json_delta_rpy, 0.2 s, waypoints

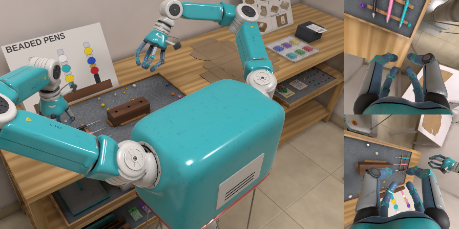R 400 -58 287, -14 62 -77, 58 68 45, 37, tips 0 -27 123, 24 0 123, 0 23 123, -24 0 123. L 386 298 192, -1 0 -100, -48 -88 1, 32, tips 0 25 123, 20 0 123, 0 -21 123, -21 0 123. Base. Camera -418 564 930, 56 -52 -65, -65 -76 6

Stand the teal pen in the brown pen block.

{"right": {"position": {"x": -0.1, "y": -0.2, "z": -0.1}, "rotation": {"roll": 0.0, "pitch": 0.2, "yaw": 0.0}, "grip": 0.20, "thumb": {"thumb_x": 0.0, "thumb_y": 4.0, "thumb_z": 0.0}, "index": {"index_x": -1.0, "index_y": 0.0, "index_z": 0.0}, "middle": {"middle_x": 0.0, "middle_y": -1.0, "middle_z": 0.0}, "ring": {"ring_x": 1.0, "ring_y": 0.0, "ring_z": 0.0}}, "left": {"position": {"x": 3.5, "y": -24.2, "z": -26.4}, "rotation": {"roll": 0.0, "pitch": -0.4, "yaw": -4.0}, "grip": 0.07, "thumb": {"thumb_x": 0.0, "thumb_y": -13.0, "thumb_z": -6.0}, "index": {"index_x": -23.0, "index_y": 0.0, "index_z": -11.0}, "middle": {"middle_x": 0.0, "middle_y": 23.0, "middle_z": -11.0}, "ring": {"ring_x": 23.0, "ring_y": 0.0, "ring_z": -11.0}}, "base": {"forward": -0.2, "left": 0.0, "turn_left": 0.0}}
